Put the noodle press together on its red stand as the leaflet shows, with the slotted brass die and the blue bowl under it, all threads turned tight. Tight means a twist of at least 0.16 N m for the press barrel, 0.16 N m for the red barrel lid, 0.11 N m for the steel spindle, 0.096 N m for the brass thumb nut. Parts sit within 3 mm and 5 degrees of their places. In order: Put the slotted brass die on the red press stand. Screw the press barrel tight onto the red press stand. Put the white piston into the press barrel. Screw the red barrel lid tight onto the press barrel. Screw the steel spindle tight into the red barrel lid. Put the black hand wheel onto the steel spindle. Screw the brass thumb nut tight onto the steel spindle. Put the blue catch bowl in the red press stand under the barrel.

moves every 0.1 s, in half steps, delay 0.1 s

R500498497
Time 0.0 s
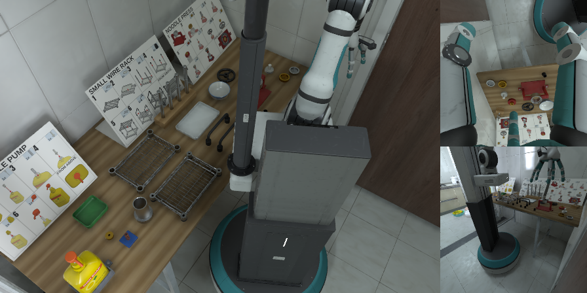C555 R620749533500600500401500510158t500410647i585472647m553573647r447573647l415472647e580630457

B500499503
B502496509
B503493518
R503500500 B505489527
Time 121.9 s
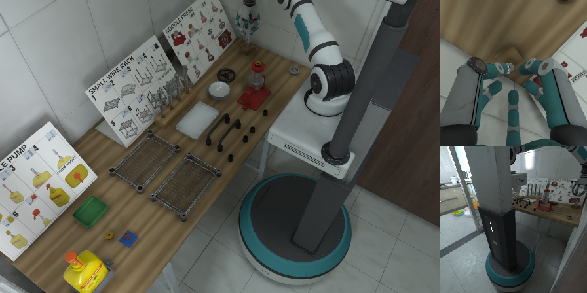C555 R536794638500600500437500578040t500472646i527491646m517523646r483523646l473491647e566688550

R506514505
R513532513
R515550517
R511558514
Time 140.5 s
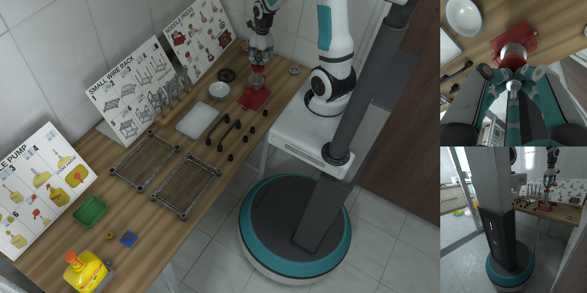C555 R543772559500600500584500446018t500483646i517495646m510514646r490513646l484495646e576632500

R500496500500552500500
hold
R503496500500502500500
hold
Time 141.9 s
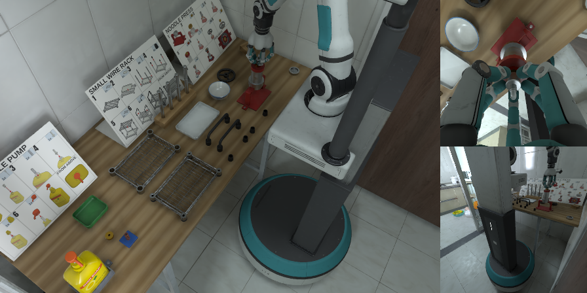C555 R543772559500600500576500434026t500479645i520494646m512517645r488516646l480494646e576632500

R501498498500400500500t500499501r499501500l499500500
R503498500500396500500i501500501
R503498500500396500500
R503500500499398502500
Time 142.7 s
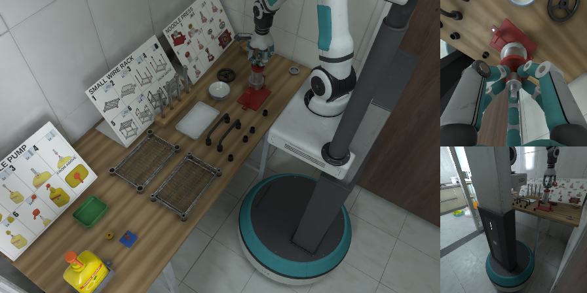C555 R543772559500600500570500571029t500477646i522493647m513518646r487518646l479493646e576632500

R502498501500396500500
R502498501500396500500
R501500498500396500500r500501501
R501500498500396500500
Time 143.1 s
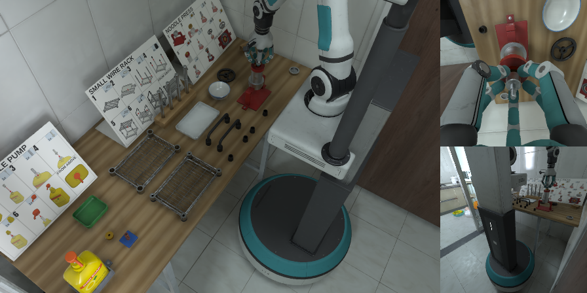C555 R543772559500600500499500600029t500477646i522493647m513519646r487518646l478493646e576632500

R501498498500396500500
R503498500500398500500
R503498500500398500500
R503498500500396500500
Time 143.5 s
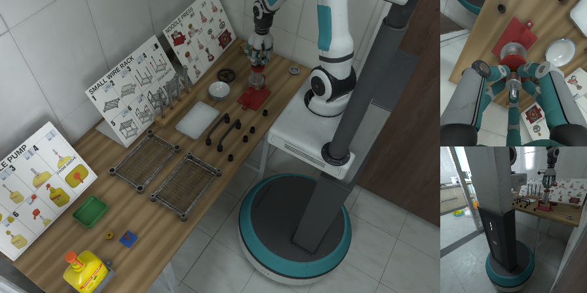C555 R543772559500600500429500571030t500477646i522493647m513519646r487519647l478493646e576632500

R501498498500396500500
R501500498500396500500
R501500498500396500500
R503498500500396500500
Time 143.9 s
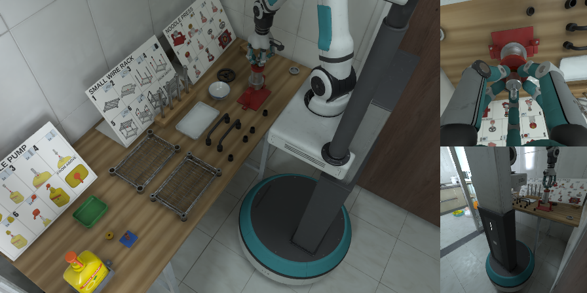C555 R543772559500600500400500500030t500477646i522493647m513519646r487519647l478493646e576632500

R502498501500396500500
R500498500500398500500
R501500498500398500500
R501498498500396500500
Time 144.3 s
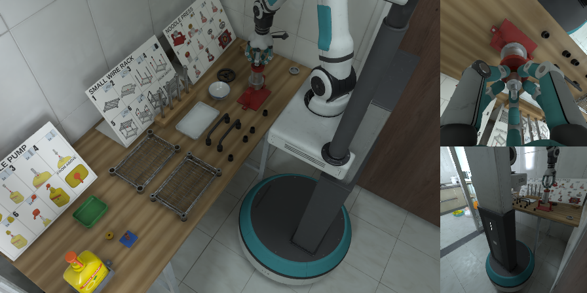C555 R543772559500600500429500430030t500477646i522493647m513519646r487519647l478493646e576632501

R503498500500396500500
R503498500500396500500
R503500500500396500500
R501500498500424500500
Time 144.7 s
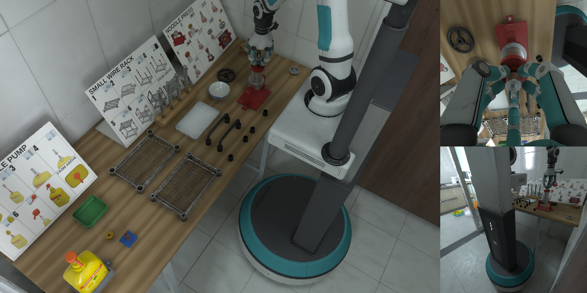C555 R543772559500600500499500400030t500477646i522493647m513519646r487519647l478493646e576633501

R501498498502466501500
hold
hold
Ri499500500r500499500
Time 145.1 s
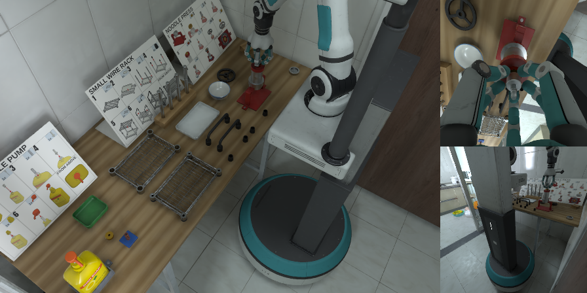C555 R543772559500600500534500406030t500477646i522493647m513519646r487519647l478493646e576632500

Rt500504500i496501500m498497500r502496500l503501500
Rt500505500i495501500m498496500r503495500l504501500
R501498498500502500500t500505500i495501500m498496500r503495499l504501500
Rt500505500i495502500m497496500r504495499l504501500
R503500500500506500500t500500499i499500499m497496500r501499499l504501500
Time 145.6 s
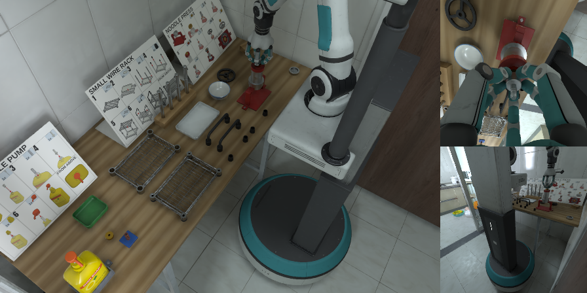C555 R543772559500600500533500406022t500481647i518494647m512516647r489515647l481494646e576632500

R503500500500514500500t500499499m500500499l505501500
R501500498500540500500t500505498i493502497m497495497r504494497l505501498
R501500498500568500500t500512495i485506492m492489492r509487492l512504492
R503500500499588502500t500516492i479508488m487484489r512482488l518505488
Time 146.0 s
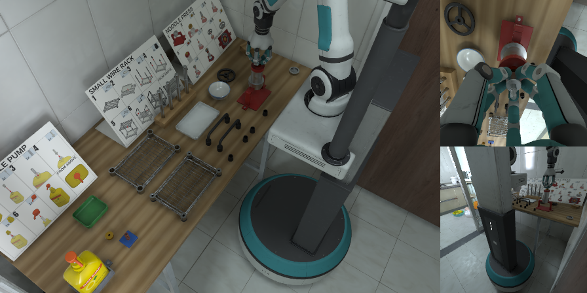C555 R543772559500600500518500402021t500481647i518494647m511515647r490515647l483495647e576632500

R503498500499598502500t500516491i478508486m487483487r513481487l520506487
R501498498500602500500i479508487l519505488
R501498498500604500500m488483488
R501498498500604500500
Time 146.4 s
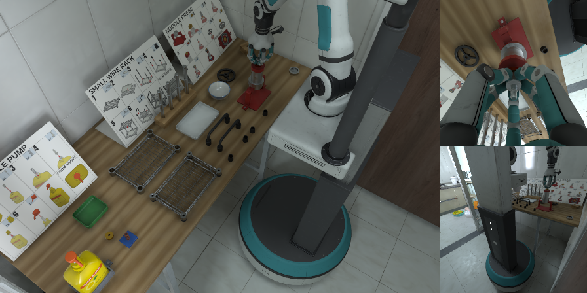C555 R543772559500600500450500413018t500483646i516494647m510514646r490514647l484495646e576632500

R501498498500604500500
R501498498500604500500
R503498500500604500500
R503498500500604500500
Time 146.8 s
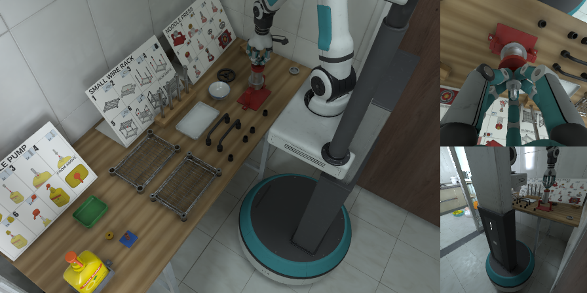C555 R543772559500600500403500474018t500483646i516494647m510514646r490514647l484495646e576632500

R501498498500604500500
R501498498500604500500
R503498500500604500500l520505487
R503498500500604500500
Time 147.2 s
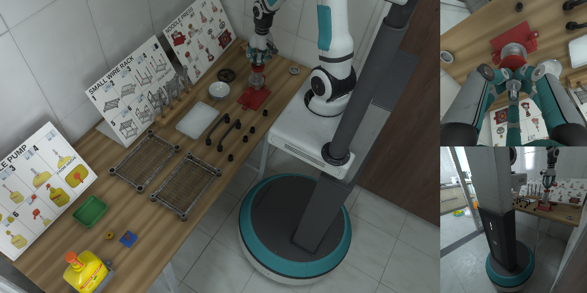C555 R543772559500600500413500550018t500483646i516494647m510514646r490514647l484495646e576633501

R501498498502604501500
R501498498502604501500
R503498500500604500500
R503498500500604500500
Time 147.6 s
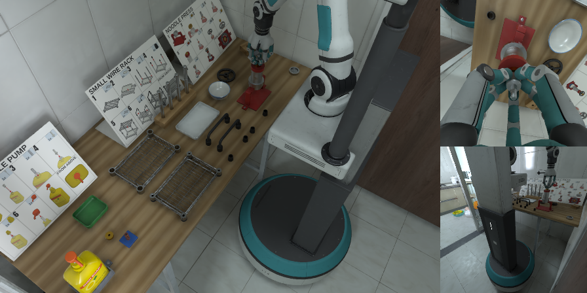C555 R543772559500600500474500597018t500483646i516494647m510514646r490514647l484495646e576632500

R501498498500602500500
R501498498500602500500
R503498500500604500500
R503498500500604500500
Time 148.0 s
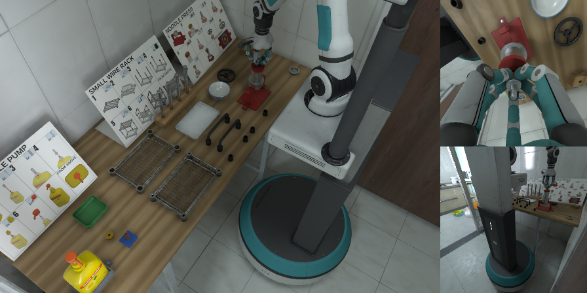C555 R543772559500600500549500587018t500483646i516494647m510514646r490514647l484495646e576633501

R503498500502604501500
R503498500502604501500i480509487r512481486l520504487
R501498498500604500500
R501498498500604500500
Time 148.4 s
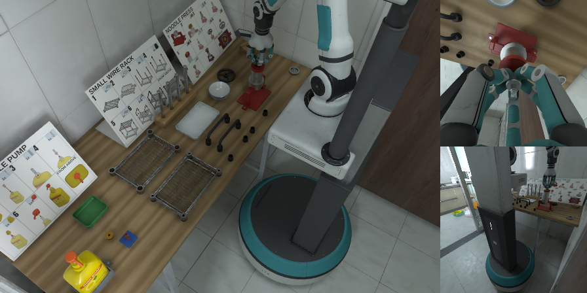C555 R543772559500600500596500527018t500483646i516494647m510514646r490513647l484495646e576633501

R503498500500604500500
R503498500500604500500
R503498500500604500500
R501498498500584500500
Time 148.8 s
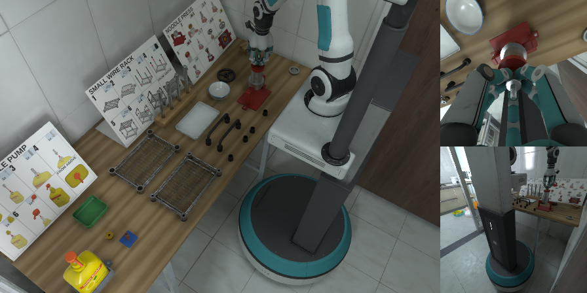C555 R543773559500600500587500451018t500483646i516495647m510514646r490513647l484495646e576633501

R501498498500544500500
hold
hold
Rt500512494i484507491m491486491r511485490l516504490
